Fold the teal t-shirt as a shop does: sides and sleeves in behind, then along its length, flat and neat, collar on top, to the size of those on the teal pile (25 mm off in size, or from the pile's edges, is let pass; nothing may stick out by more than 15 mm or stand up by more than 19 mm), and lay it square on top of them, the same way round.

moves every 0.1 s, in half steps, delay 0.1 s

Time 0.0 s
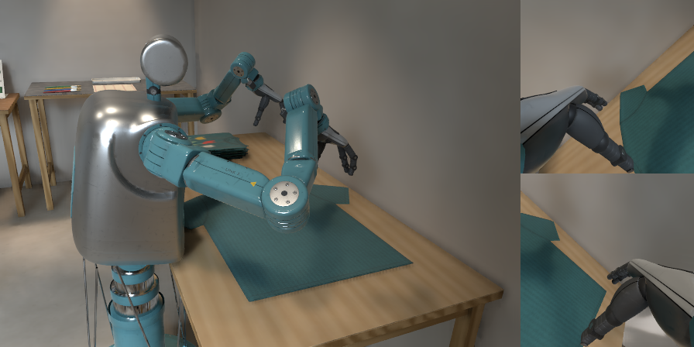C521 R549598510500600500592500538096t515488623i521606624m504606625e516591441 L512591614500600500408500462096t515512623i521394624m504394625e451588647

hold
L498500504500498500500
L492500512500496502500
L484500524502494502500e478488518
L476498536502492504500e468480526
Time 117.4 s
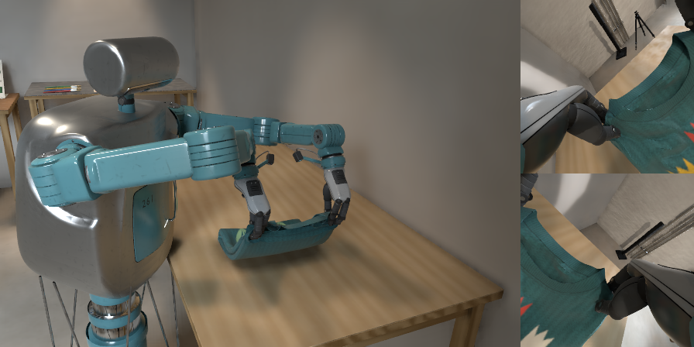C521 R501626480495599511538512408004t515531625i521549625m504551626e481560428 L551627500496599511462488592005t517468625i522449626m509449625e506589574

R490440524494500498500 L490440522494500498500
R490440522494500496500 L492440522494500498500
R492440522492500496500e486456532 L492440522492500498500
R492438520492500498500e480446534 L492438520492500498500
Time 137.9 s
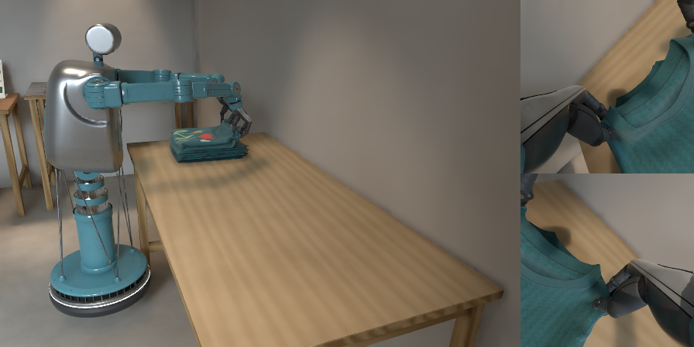C521 R477636726471595490589530534001t521533625i521551626m504547625e423575666 L458636777471595489411469467002t506467624i521453624m509447627e378582786

hold
L500500502
hold
hold
hold
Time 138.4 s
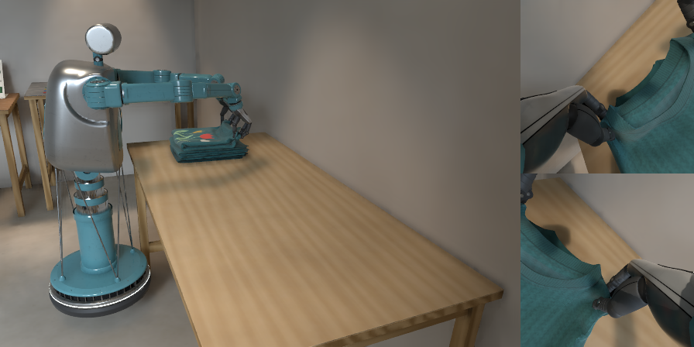C521 R477637726471595489589531534001t521533625i521551626m504547625e423576667 L458637777472595489411470466002t506467624i521453624m509447627e378582786

hold
hold
L500500500
hold
hold
Ri496472485
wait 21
R502502502 L502502502
R502504502 L504504502
R504508504502500498500 L508506502500502498500
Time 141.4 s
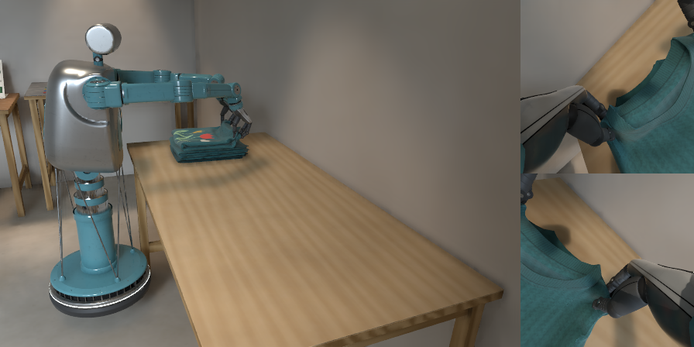C521 R478637726471595489589531534001t521533625i522550626m504547625e423576668 L459637778472595489411470466002t506467624i521453624m509447627e378582786

R508512502502500496500 L512510504
R508514502502500496500 L512512506502500496500
R508514502502500496500 L510514504502500496500
R506516502502500496500 L508514506502500496500
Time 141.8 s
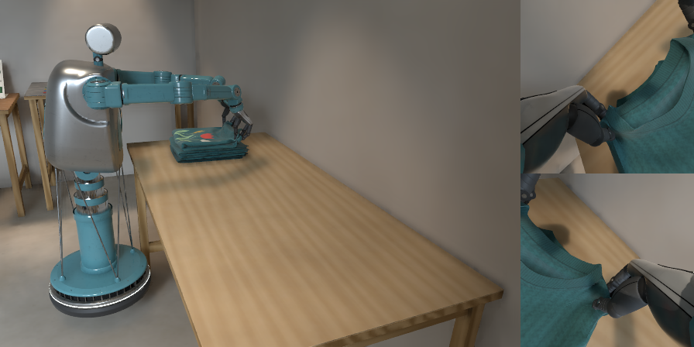C521 R479639727474596490590528534001t521533625i522550626m504547625e423577668 L461639778473596490410472467002t506467624i521453624m509447627e379583783

R504516502502500496500 L508516504502500496500
R504514500500500496500 L506516502502500496500
R504512500500502496500 L504514502502500496500
R502510500 L502510502
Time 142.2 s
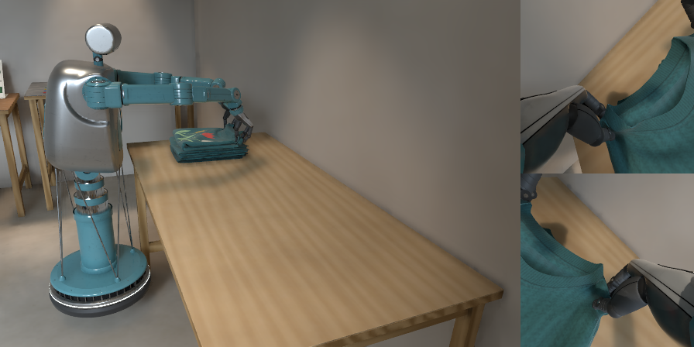C521 R480642727476597491590525534001t521533625i522550626m504547625e423579668 L462642779476597491410474466002t506467624i521453624m509446627e379585782

R500510500500500498500 L502508502
hold
hold
hold
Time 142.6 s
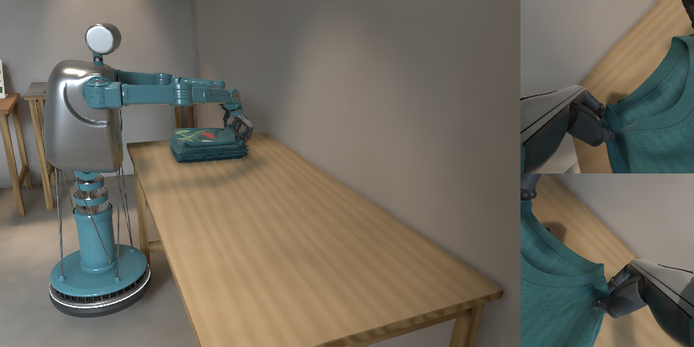C521 R480643728478597491591524534001t521533625i522550626m504547625e423579667 L463643779477597491409475466002t506467624i521453624m509447627e379586782

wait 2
Rt499539481i496473485m501489493 L502502502500500498500t513461482i496523487
R502500500502500498500t497527489i498485493m500498497 L502502502502500496500t511473490i498511494m495508495
R504500500502500496500t495503498i500507500m500517501 L502502502502500494500t509498499i500488501m495490499
R504500500502500494500t494484500i500524500m500529502 L502500502502500494500t509516501i501472501m498479499
R504498502502500492500t495480500i501524499m501523500 L504500502502502492500t509520501i500475501m498482499
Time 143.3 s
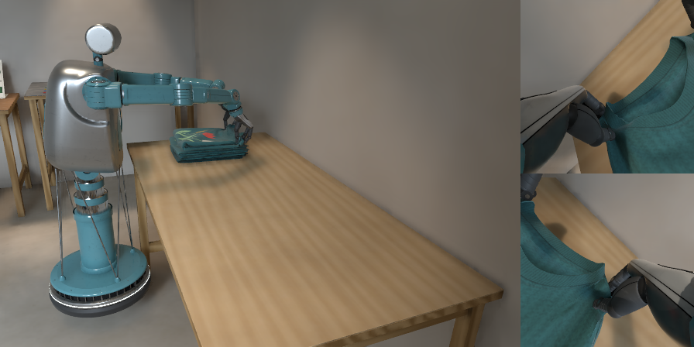C521 R480643728479597492591523534002t521533625i520552626m504549625e423579666 L463643779479597492409477466003t506467624i522452625m507445627e379586784

R506496502504500490500t496479500i501523498m500517499 L506498502504502490500t505520500i499476499m499482499e494494518
R506496502504500490500i500509499m500506499 L506496502504500490500t502510499i499490499m499492499
R506496502504500490500t500498500i500502500 L506494502502500490500t500502500i499497500m500497500
R506498504504500490500t500502500 L506498502502500490500t499498500i500502500
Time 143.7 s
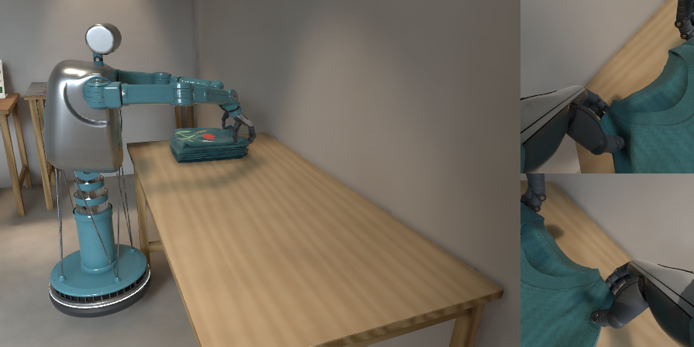C521 R482643728485599494593516534049t515514624i521579625m504577625e424578663 L464643780485599495407484466049t516486624i521421625m504422625e377585788

R506498504504500490500t501503500 L506498502504500490500
R504498502504500492500 L504498502504500492500
R504498502502500492500 L504498502502500492500
R504498502502500492500 L504498502502500492500
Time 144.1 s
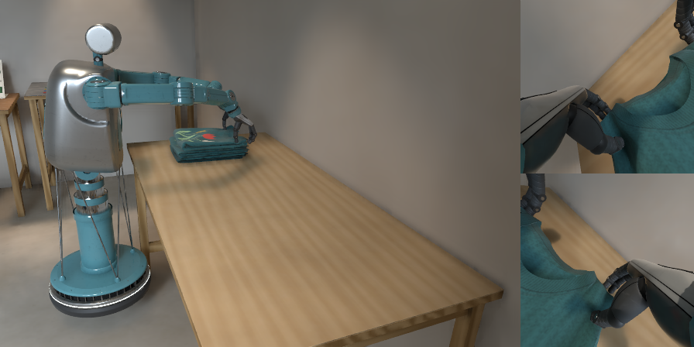C521 R483642729491600497593509535047t515515624i521578625m504577625e425577661 L466642780491600497407491465047t515484624i521423625m504423625e376585790

R504498502502500494500 L504500500502500494500
R504498500502500496500 L504500502
L502500500500500498500
hold
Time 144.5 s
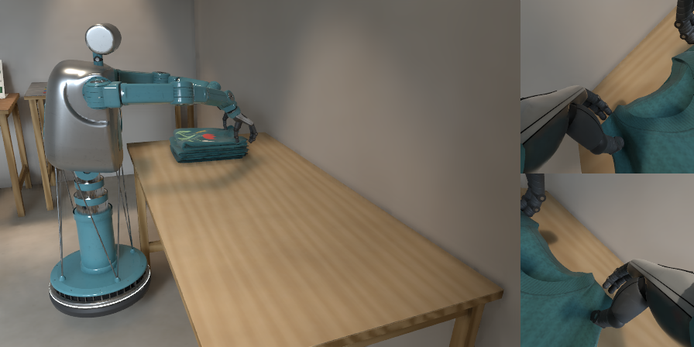C521 R484642729496600499594504535047t515516624i521578625m504577625e425577660 L467642781496600498406496465046t515484624i521423625m504423625e375586792

hold
hold
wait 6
R500490500500500498500 L500488500502500498500
R500476498 L500474500
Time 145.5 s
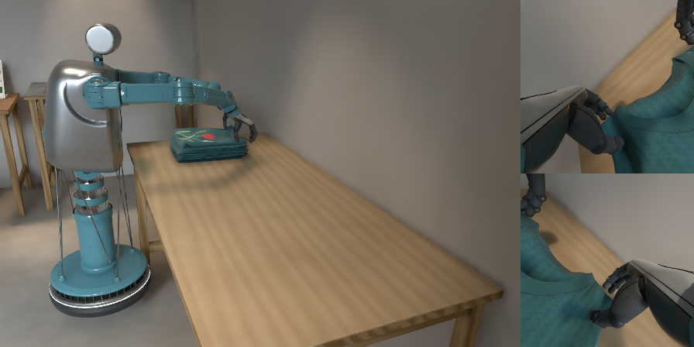C521 R484642729497600499594503535047t515516624i521578625m504577625e425577660 L467642781497600498406496465046t515484624i521423625m504423625e375586792

R498460496502500496500 L496456502502500496500
R496450494502500496500 L492444502502500496500
R494442490502500496500 L486438504500498496500
R490444486 L478442506
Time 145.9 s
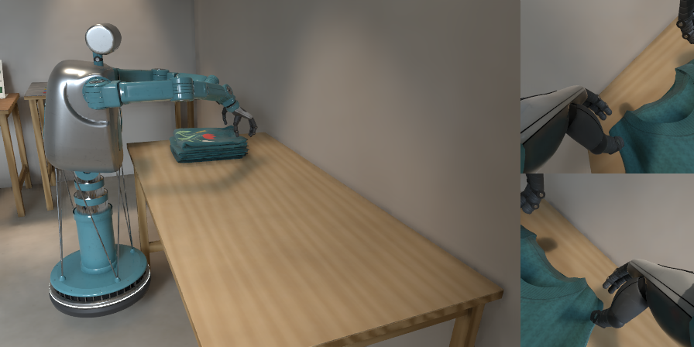C521 R484633728500600500594500535047t515516624i521578625m504577625e426572657 L466632781500600500406500465046t515484624i521423625m504423625e373582795

R484448474500498500500 L462446512500498500500e474468540
R474450464 L448450515e463468550
R467454454500496500500e497460438 L434456519500498500500e451474557
R463460450 L426464521e445480557
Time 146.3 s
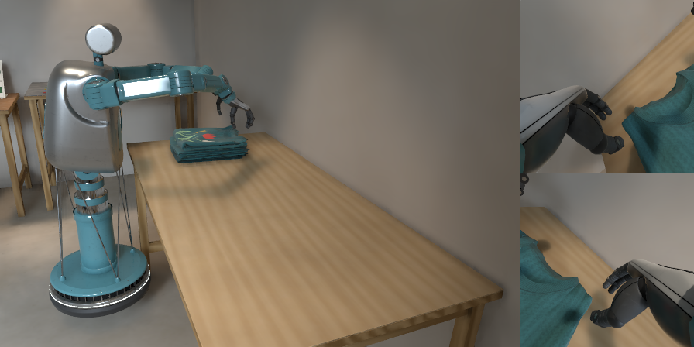C521 R480622722501600500593499536047t515516624i521578625m504577625e426565649 L457621784501600500407501464046t515484624i521423625m504423625e368576803

R463470450 L428474521500498502500
R467480454500498502500 L436484519
R476488466 L452490513498498502500
R482492476 L466494510
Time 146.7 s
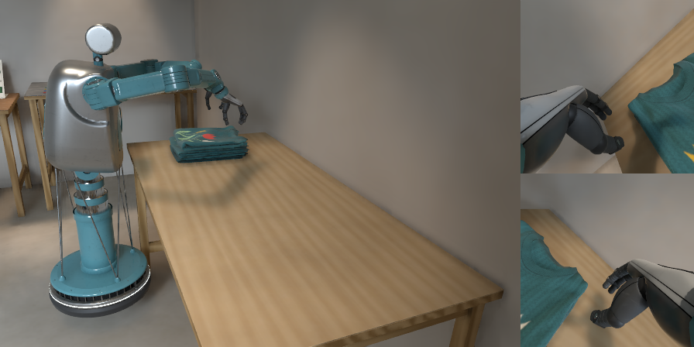C521 R472616712501600501593499538047t515516624i521578625m504577625e425559635 L443616788501600500407501463046t515484624i521423625m504423625e357573814

L482498506
hold
hold
hold
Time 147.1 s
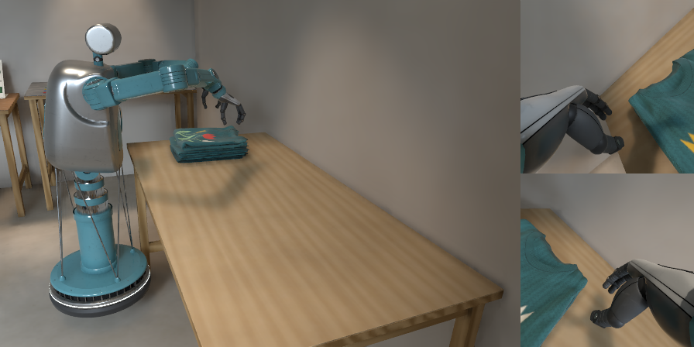C521 R471615710501600500593499538047t515516624i521578625m504577625e424558631 L440615789500600500407500462046t515484624i521423625m504423625e353573817

hold
Lt504498501i500496500m500499500
Lt528484499i501480499m500487502
Lt549462487i503458491m499461500
Lt549442469i505443476m500440488
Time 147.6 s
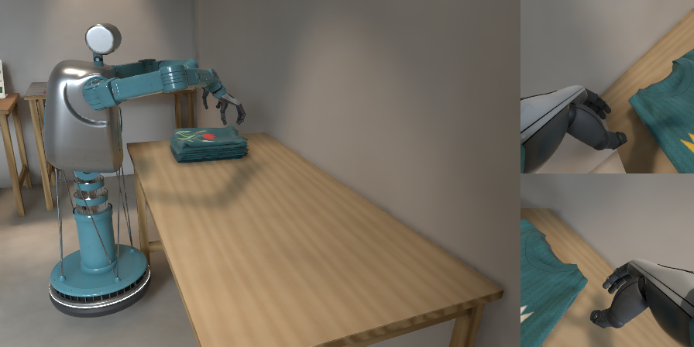C521 R471615710500600500593500538047t515516624i521578625m504577625e424558631 L440615789500600500407500462048t531477625i522412625m504416627e353573817

Lt523433456i504454474m500441477
Lt494444460i502477483m501461477
Lt485467476i501493493
Lt489486490i501496496m500494493
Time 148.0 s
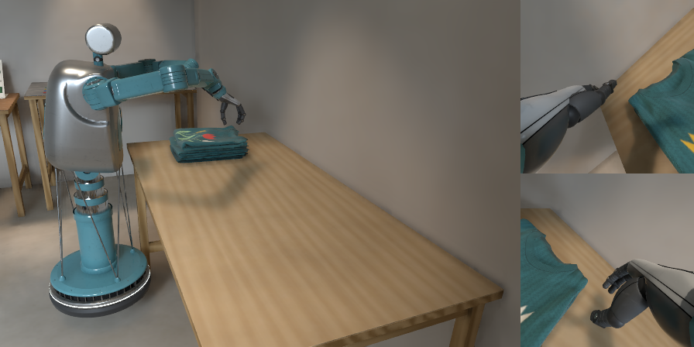C521 R471615710500600500593500538047t515516624i521578625m504577625e424558631 L440615789500600500407500462035t566405580i526360601m504350606e353573817

Lt493495498
Rt504503501i500504500m500501500
Rt528516499i501519499m500513502 Lt497499499i500500499
Rt549538487i503541491m500539500 Lt499499499
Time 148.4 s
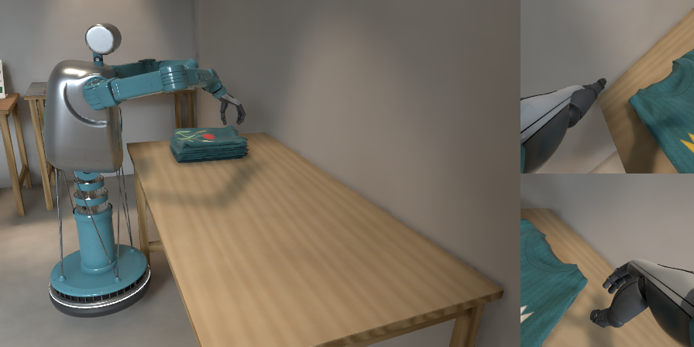C521 R471615710500600500593500538047t517517625i521579625m504578625e424558631 L440615789500600500407500462030t556397575i527356597m504347602e353573817

Rt549558469i505557476m500560488
Rt523567456i505546474m500559477 Li500501500
Rt495556460i503523483m500538477 Li500501500
Rt486533475i501506493 Li500501500
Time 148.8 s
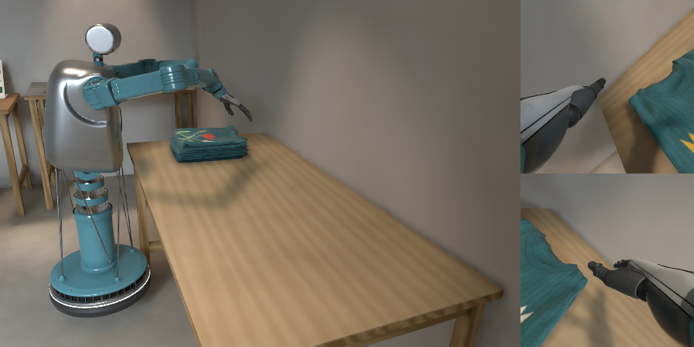C521 R471615710500600500593500538050t572570599i525634607m504635617e424558632 L440615789500600500407500462028t556396574i527360601m504347602e353573817

Rt491513490i500504495m500507493 Li500496494
Rt492504499
R498502500t495502500 L500502496
R496506504500500498500 L502506492502500498500
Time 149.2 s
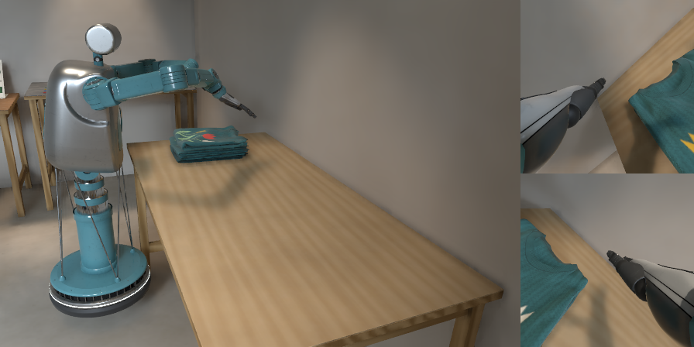C521 R471615710500600500593500538031t558603575i526643597m504654602e424558631 L440615789500600500407500462027t556396574i526360601m504347602e353573817

R494514510502500494500 L502514486502500494500
R490522516502500492500 L504522482504500492500
R486530520504500490500 L506530476504500490500
R484538522504502486500 L508538470506502488500i500501500
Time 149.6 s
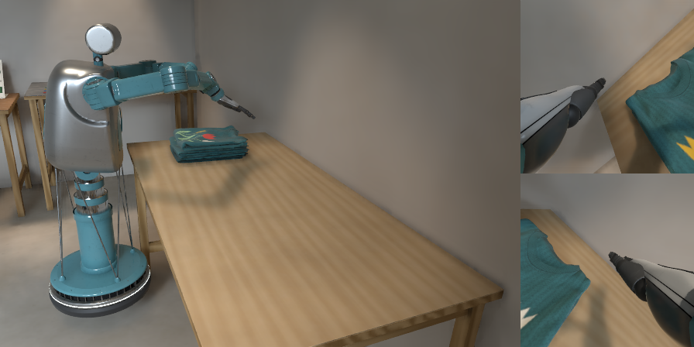C521 R469618712504600501592496538030t555604575i526643597m504654602e424559632 L440618787503600501408504462028t556396574i526359601m504347602e354574817

R484546524506502484500 L508544468506502484500i501497496
R484548524506502484500 L506548468506502484500
R484550522506500484500 L506550472506502484500e506528494
R486550520506500482500 L506550474506502482500e506528492
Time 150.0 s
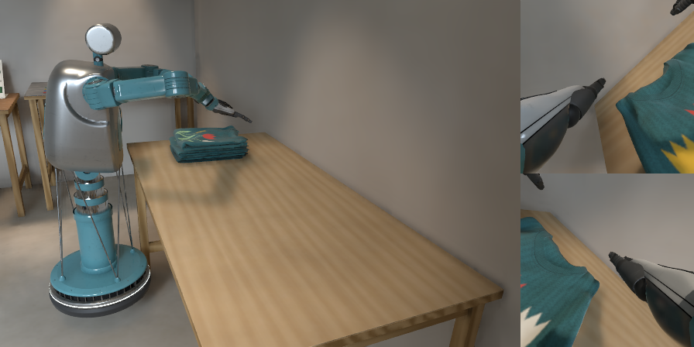C521 R467627717514599505592485536030t555604575i526643597m504654602e426564635 L442627781514599506408515463027t556396574i526360601m504347602e355580815

R488552516508500482500 L504550480506500482500i500497496
R492552512508502484500 L502552482506500484500
R494554508506502486500 L502554488506502486500i500501500
R494554508504500488500 L502554492504502488500i500497496
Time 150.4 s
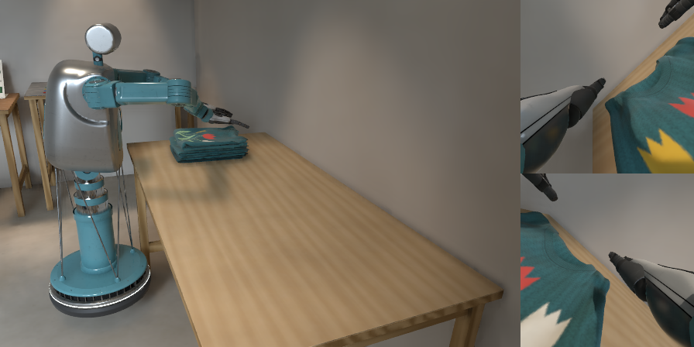C521 R464639721527596510589471534030t555604575i526643597m504654602e427572638 L444638776527596510411529465028t556396574i526359601m504347602e356587813

R496552504504500492500 L500554496504500490500
R500552502 L500552498e502528492
R502550500 L502548500e502520492
R502544500 L502542500e500518494
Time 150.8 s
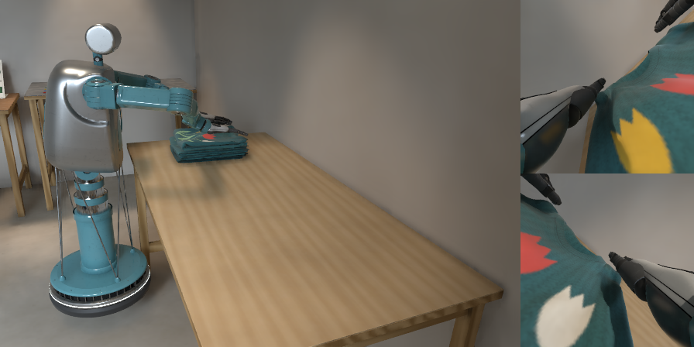C521 R464650722532594512588466533030t555604575i526643597m504654602e427581641 L444649775532594513412535466028t556396574i526359601m504347602e356595812

R500534500e500514512 L500536500i500501500
R498528500e500508512 L498530500i501497496
R500520500e500502512 L500522500
R500514500e500498512 L500516500
